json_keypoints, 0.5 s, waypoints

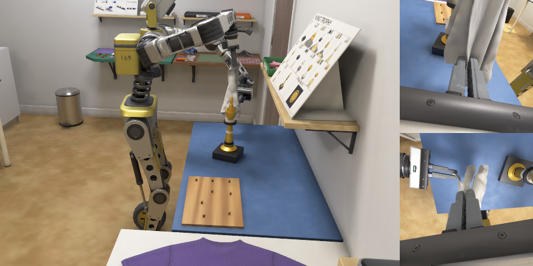R 422 -86 375, 21 0 -98, 2 -100 0, 2. L 446 -37 168, -37 -89 -26, -92 39 0, 6. Base. Camera 204 -1715 751, 4 91 -41, 100 -3 2
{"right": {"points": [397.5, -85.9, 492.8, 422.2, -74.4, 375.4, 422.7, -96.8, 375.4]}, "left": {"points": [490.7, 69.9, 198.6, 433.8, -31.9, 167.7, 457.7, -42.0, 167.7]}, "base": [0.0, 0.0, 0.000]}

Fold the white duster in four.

{"right": {"points": [398.5, -86.1, 490.8, 423.2, -75.9, 373.3, 423.6, -95.9, 373.4]}, "left": {"points": [486.7, 74.7, 200.7, 435.3, -29.5, 168.8, 453.9, -36.7, 168.8]}, "base": [0.1, 0.0, 0.000]}
